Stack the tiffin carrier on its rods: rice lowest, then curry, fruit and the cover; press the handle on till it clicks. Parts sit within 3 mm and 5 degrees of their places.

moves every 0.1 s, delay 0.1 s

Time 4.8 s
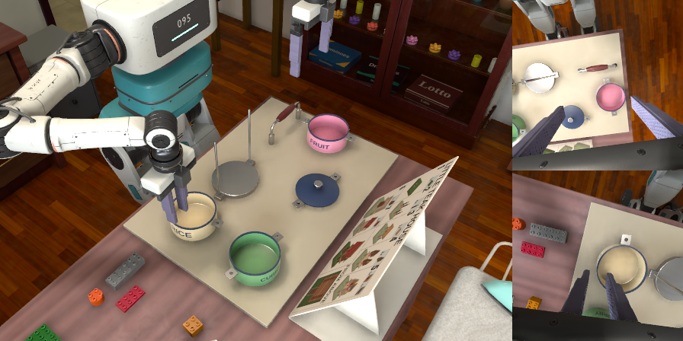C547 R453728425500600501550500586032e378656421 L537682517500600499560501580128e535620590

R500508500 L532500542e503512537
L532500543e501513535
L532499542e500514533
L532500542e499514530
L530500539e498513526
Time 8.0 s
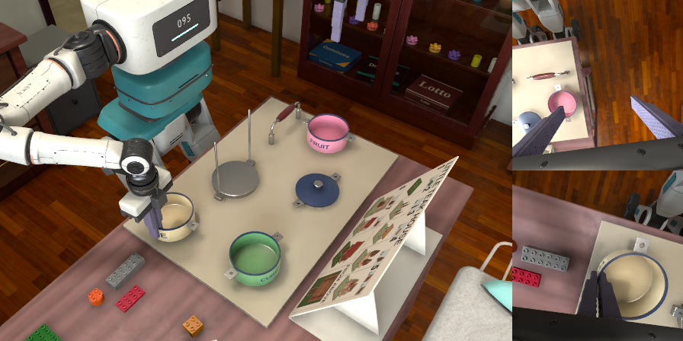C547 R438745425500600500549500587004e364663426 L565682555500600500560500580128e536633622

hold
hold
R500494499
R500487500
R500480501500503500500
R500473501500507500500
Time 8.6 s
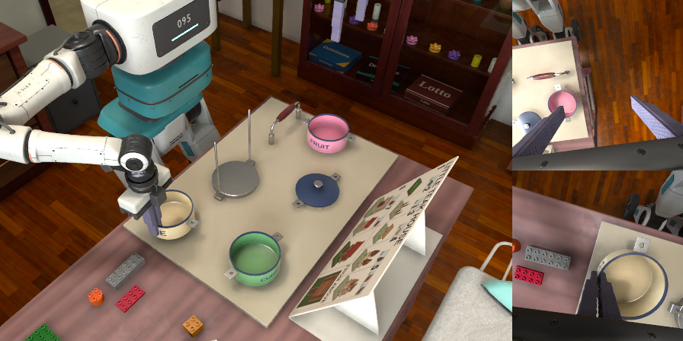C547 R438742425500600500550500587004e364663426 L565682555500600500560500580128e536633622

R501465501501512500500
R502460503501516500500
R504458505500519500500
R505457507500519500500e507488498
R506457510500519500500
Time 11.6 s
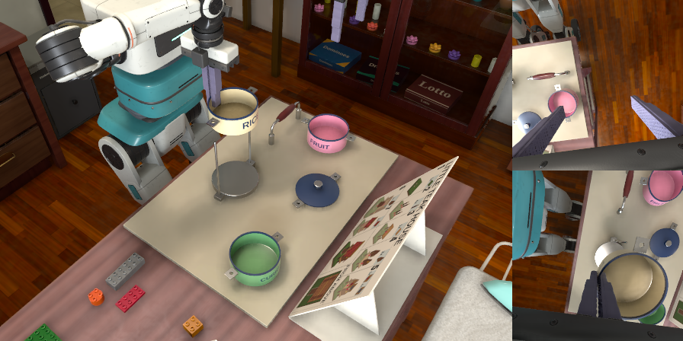C547 R474689482500600500583500444004e417622433 L565682555500600500560500580128e536633622

R497511499499496500500
R498515499500497500500
R499519500
R499521500
R500520500
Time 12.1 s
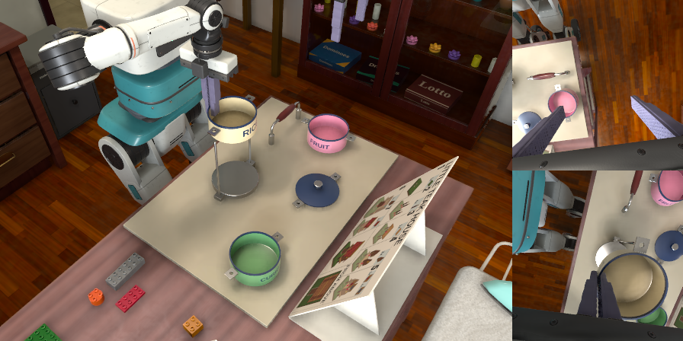C547 R473697481499600500586500449004e417625432 L565682555500600500560500580128e536633622

R500517500
R500513500
R500509500
R500508500e501500500
R500511500e501501500
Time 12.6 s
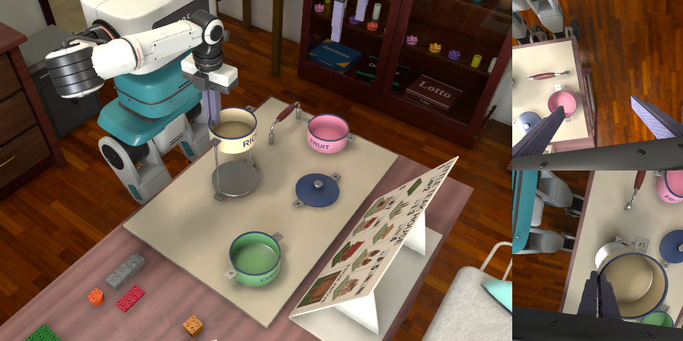C547 R473705481500600500586500449004e419628430 L565682555500600500560500580128e536633622

R500519500e504506499
R501527500e507510497
R500532500e509512497
R500534500e509513497
R500534500
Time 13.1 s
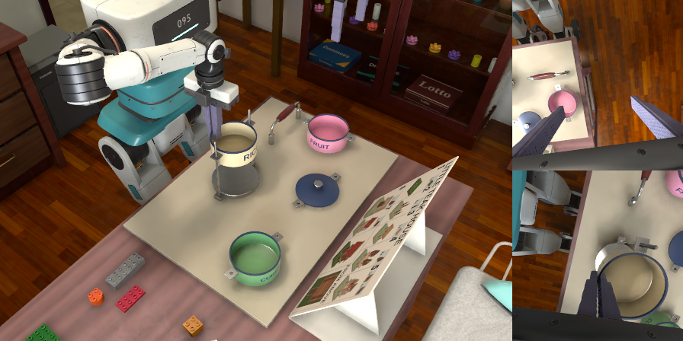C547 R473719481499600500586500449004e422632429 L565682555500600500560500580128e536633622

R500534500
R500534501
R500533501
R500526500
R501518500
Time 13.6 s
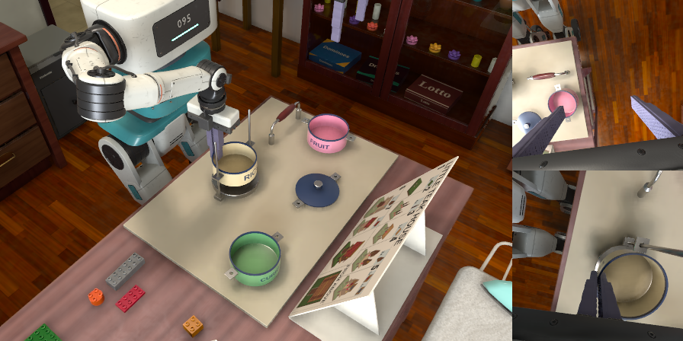C547 R473737482499600500586501449004e428641428 L565682555500600500560500580128e536633622

R500512500
R500508500500500499528
hold
R500501499
hold
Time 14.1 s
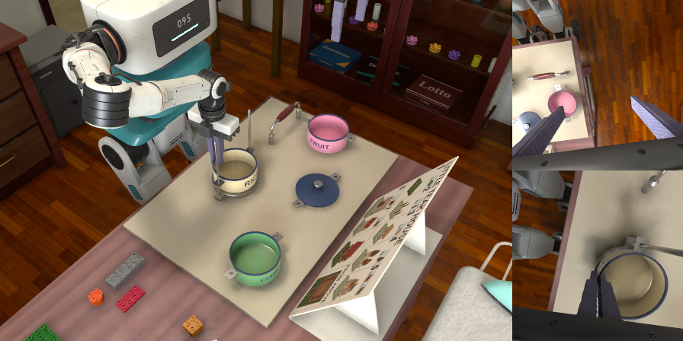C547 R473742481500600500586500449012e430644428 L565682555500600500560500580128e536633622

R500500500
hold
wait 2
R500494500
R500487500e497489502
R500476500500501500500
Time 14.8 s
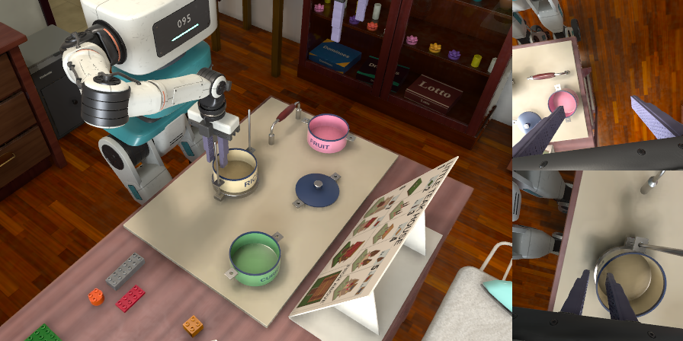C547 R473740481500600500586500449032e429644428 L565682555500600500560500580128e536633622

R500465499
R501455497500502500500
R501449493500504500500
R503448488500504501500
R505449482500504501500e479482502
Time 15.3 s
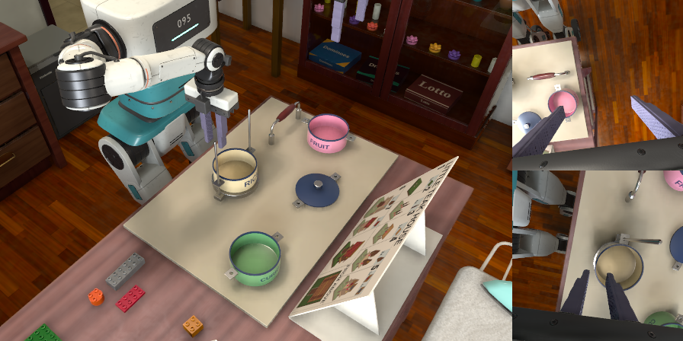C547 R473718479501600500583499445032e422634428 L565682555500600500560500580128e536633622

R506454474500504501500e479486501
R508459466500504500500e481492499
R510468459500504500500
R511478453500504500500
R512492450499504500500
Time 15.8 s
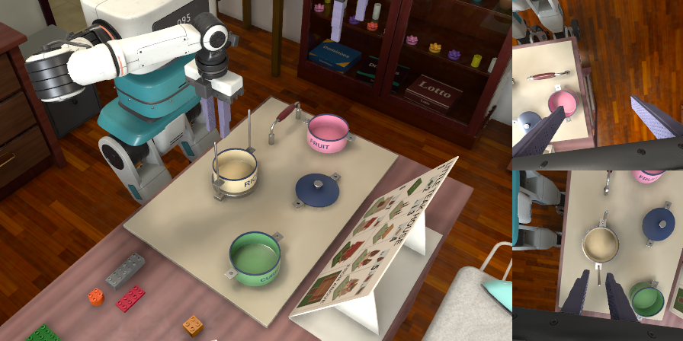C547 R478696462500600501579500439032e411629428 L565682555500600500560500580128e536632622

R513504449499504501500
R512517451499504501500
R511527454499505500500e501513495
R510535458499504499500
R510539462499504499500
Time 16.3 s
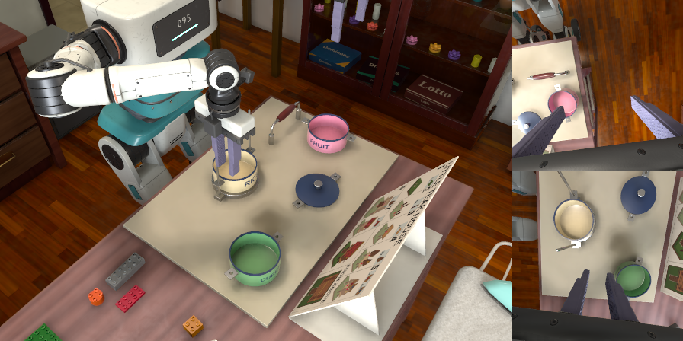C547 R484703436500600501574501433032e410635425 L565682555500600500560500580128e536633622

R509542465499504500500
R509543468499504500500
R507540474499503499500
R505535481499503499500
R503525489
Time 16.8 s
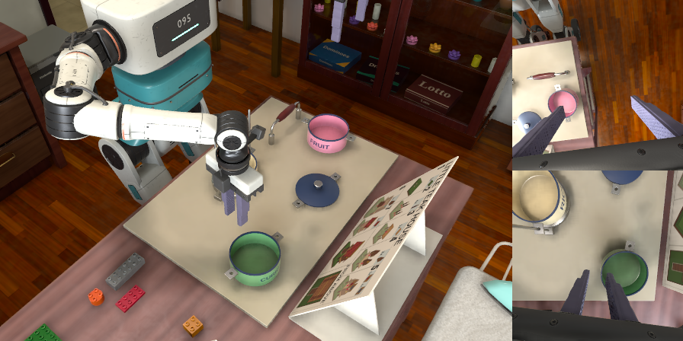C547 R488725419500600500569501428032e414646422 L565682555500600500560500580128e536633622

R502516496500501500500
R501508498
hold
hold
hold
R500503501
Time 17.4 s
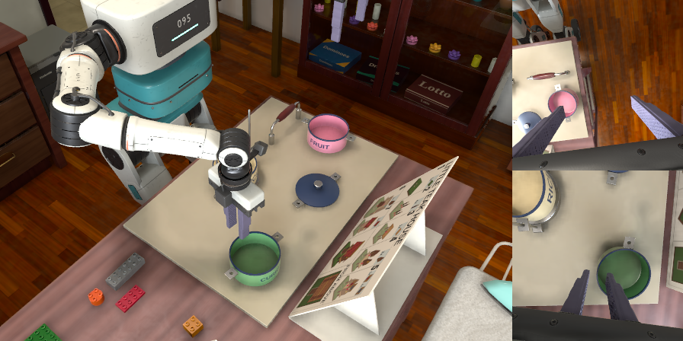C547 R489731416500600500568500427032e415650422 L565682555500600500560500580128e536633622

R500509501e500501500
R500517500e502503500
R500522500
R500523500
R500521500
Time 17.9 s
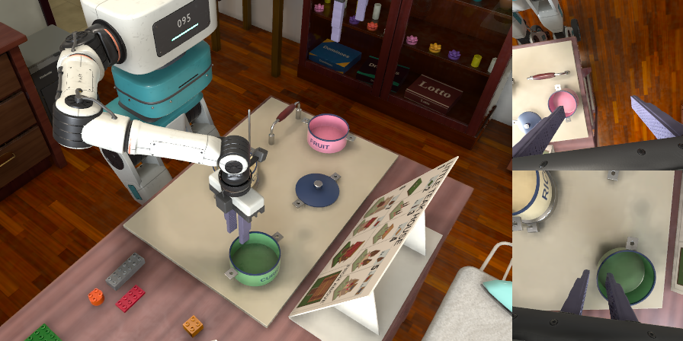C547 R489737416500600500568500427032e416651421 L565682555500600500560500580128e536633622

R500516500
R500510500
R501505500
hold
hold
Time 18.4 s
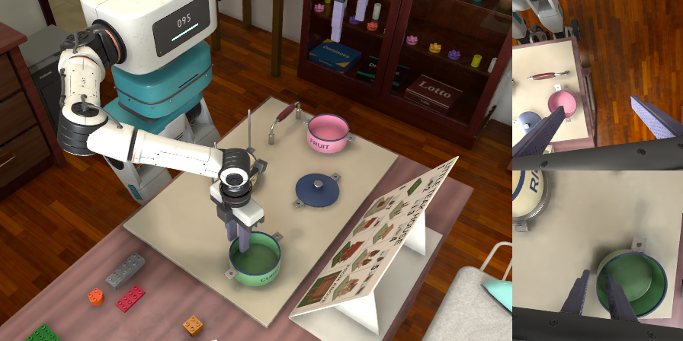C547 R489745416500600500568500427032e417655421 L565682555500600500560500580128e536633622

R500500500500501500468
hold
hold
hold
hold
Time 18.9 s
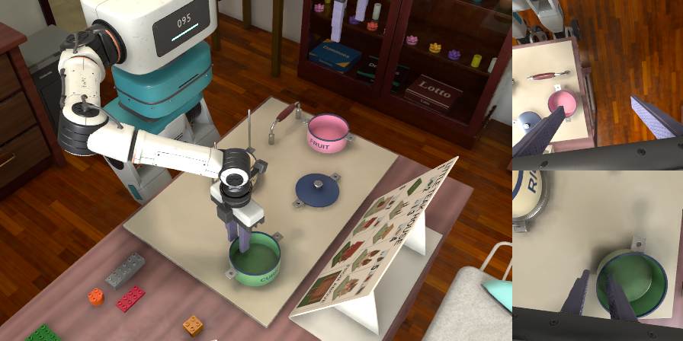C547 R489745416500600500567500426024e417655421 L565682555500600500560500580128e536633622

hold
hold
hold
R500495500
R499488501
R500477502500499499500
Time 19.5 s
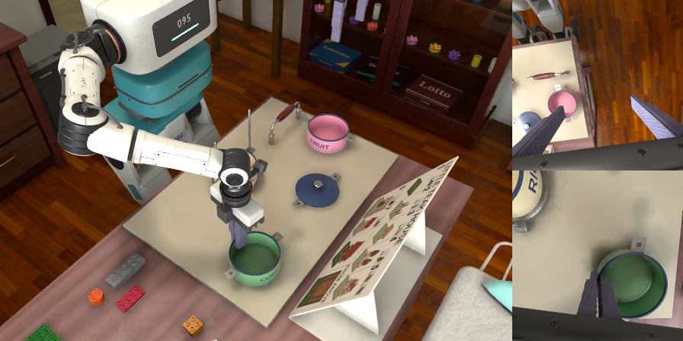C547 R489745416499600500567501426004e417655421 L565682555500600500560500580128e536633622

R499468504500498499500
R498460510500497500500
R496455517500497501500
R495454523499497500500e492476504
R494456526500496500500e492476505
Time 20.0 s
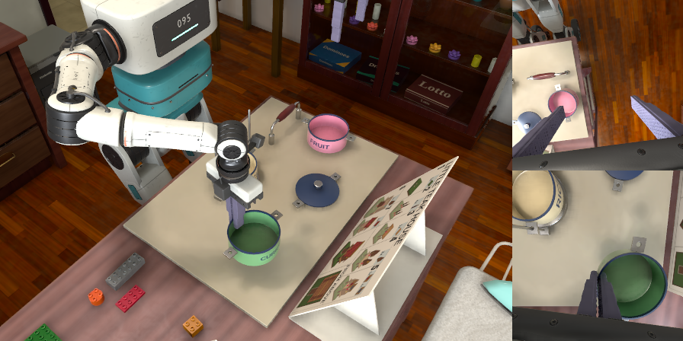C547 R488726421500600500570500429004e413647422 L565682555500600500560500580128e536633622

R493457528500496500500
R493459529500497501500
R492461532500497501500
R492463535501496500500
R491467538501496500500
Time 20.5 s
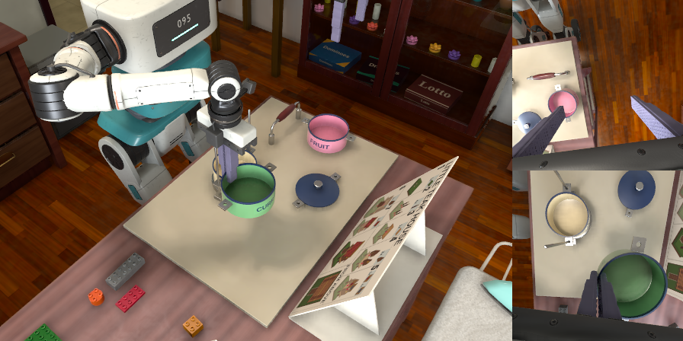C547 R484703437500600499575500433004e410636424 L565682555500600500560500580128e536633622

R490472541500496500500
R490478545500496500500e502482509
R490483547501496500500e504482510
R489490548501496500500
R489495548500496500500
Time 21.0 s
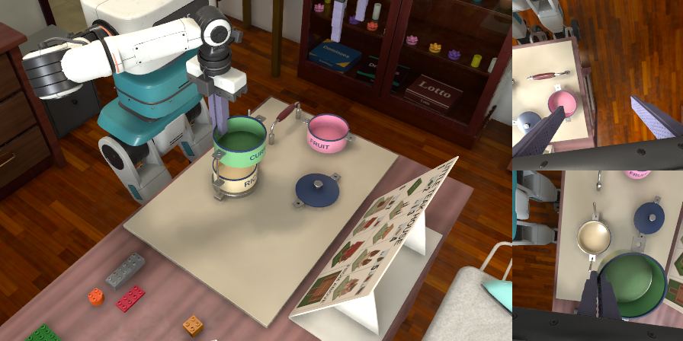C547 R479689460500600500579500439004e410627429 L565682555500600500560500580128e536633622

R490499543500497500500
R492501535501498500500
R494502524501498500500
R497501515
hold
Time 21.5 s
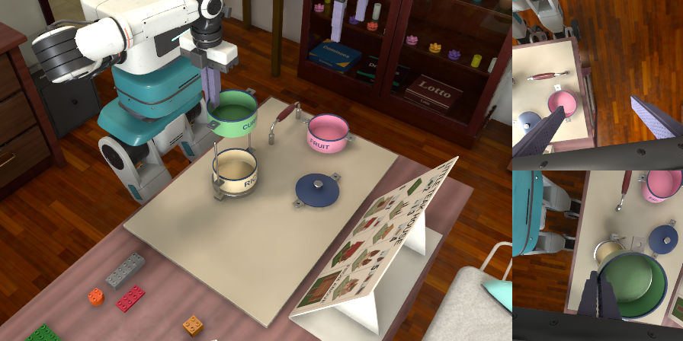C547 R474689480500600500583500444004e415621433 L565682555500600500560500580128e536633622

R500500502
hold
hold
R500504500
R500510500
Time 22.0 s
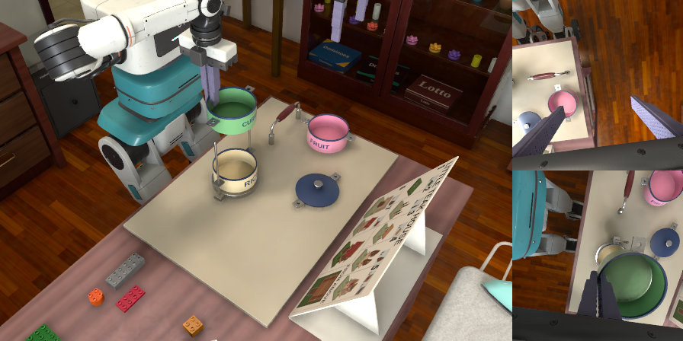C547 R473689482500600500583500444004e416621433 L565682555500600500560500580128e536633622

R500518500e502503498
R500523500e503504498
R500523500
R500521500
R501516500
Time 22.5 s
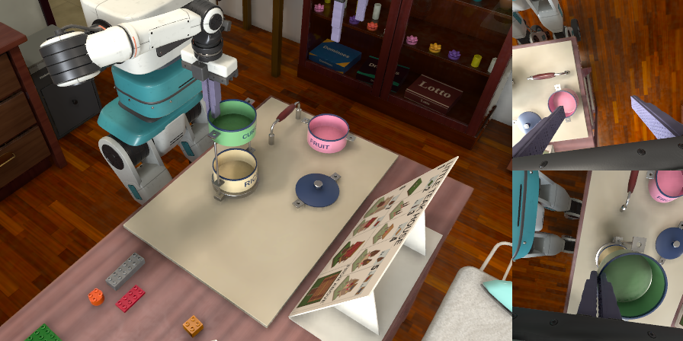C547 R473700482500600500583500444004e418624432 L565682555500600500560500580128e536633622

R500511500
R500508500
R500508500
R500512500
R500518500
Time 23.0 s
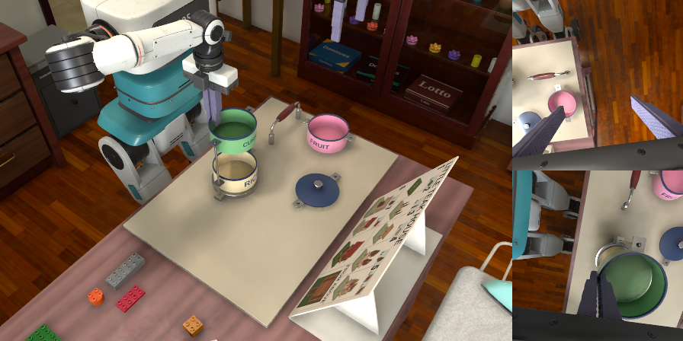C547 R473706482500600500583500444004e419626431 L565682555500600500560500580128e536633622

R500525500
R500530500e508509498
R500532500e509510499
R500531500e509512498
R500524500e507510498
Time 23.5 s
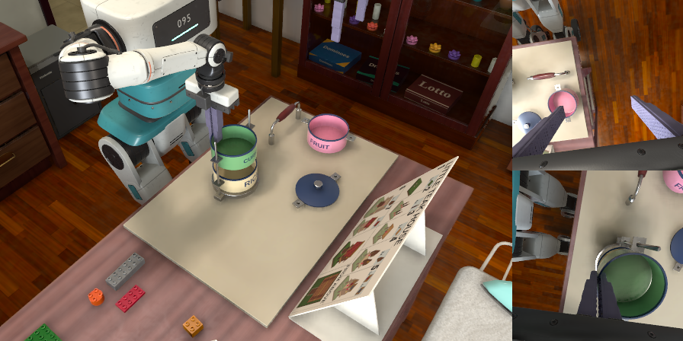C547 R473721482500600500583500444004e423631430 L565682555500600500560500580128e536633622

R500517500e506507499
R500511500e504505499
R500507500500501500528e503504500
R500504500e501501500
hold
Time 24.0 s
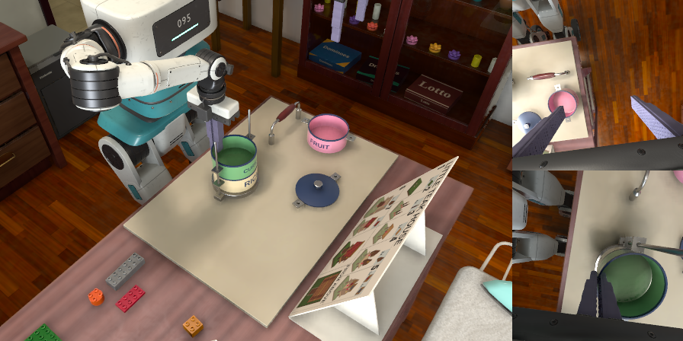C547 R473729482500600500582500443004e427635429 L565682555500600500560500580128e536633622

hold
hold
hold
hold
hold
R501495500
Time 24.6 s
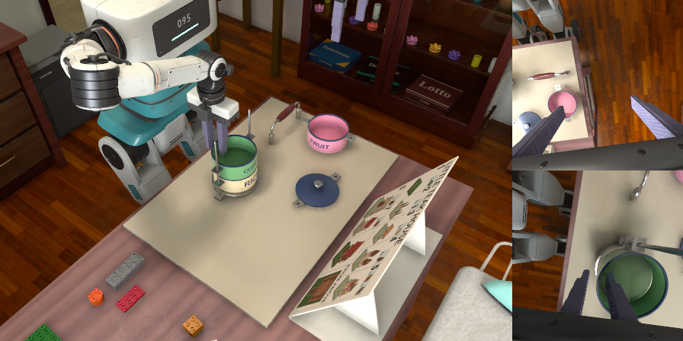C547 R473729482500600500582500443032e427635429 L565682555500600500560500580128e536633622

R501490500
R500482500
R500474500
R500465500
R500458499
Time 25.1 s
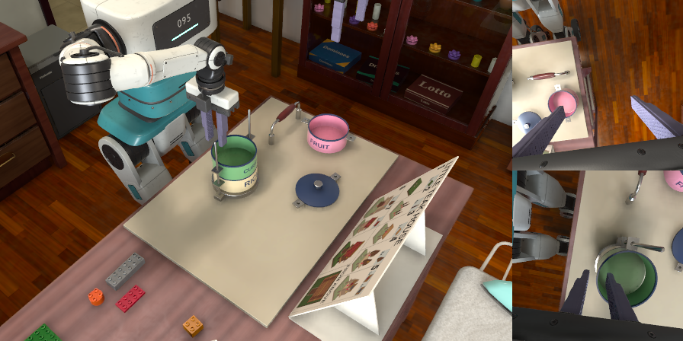C547 R474720482500600500582500443032e424632430 L565682555500600500560500580128e536633622

R499455500e486481506
R499456500e488482507
R500462500e491486506
R500470500
R500480500
